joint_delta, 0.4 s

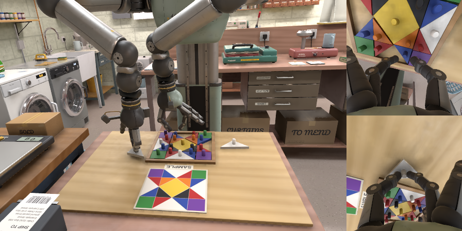R joints 91 28 -125 107 -61 -5 -46, 424 -169 846, -8 -6 -99, -84 -53 10, 9, tips 0 -15 145, 23 99 132, 0 12 147, -23 97 134. L joints 87 -12 -119 106 -69 -6 -53, 291 -54 859, -3 11 -99, 18 -98 -12, 24, tips 0 22 145, 23 -102 130, 0 -19 146, -23 -101 130. Torso joints 812. Base. Camera 1147 122 1243, -91 -19 -36, -18 98 -6

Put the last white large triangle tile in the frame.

R531494517550474514492491t500503499i500498501m500497499r500499501 L514610501589500474584499t500499500i500499499m500499500r500499499 B500500500
